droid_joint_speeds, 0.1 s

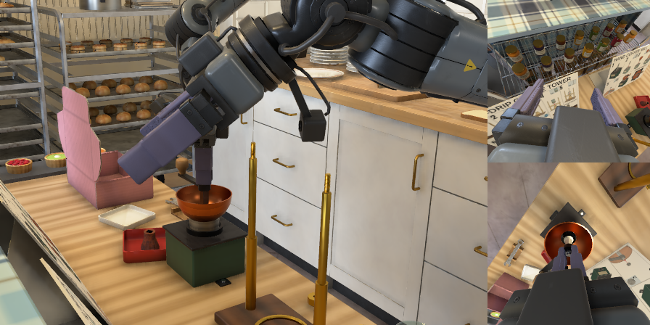R joints 29 61 -64 101 -63 -30 -51, 338 -348 195, 0 0 -100, 23 97 0, 12. L joints -20 -4 -8 132 1 -63 -9, 454 159 404, 75 -16 -64, -21 -98 0, 94. Torso joints 694. Base. Camera 469 706 564, -18 -93 -31, -98 19 1

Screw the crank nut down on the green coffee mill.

[-0.21, -0.05, 0.29, -0.01, -0.08, -0.08, 1.99, 1.00, 0.00, 0.00, 0.00, 0.00, 0.00, 0.00, 0.00, 0.00, 0.000, 0.000, 0.000, 0.00]
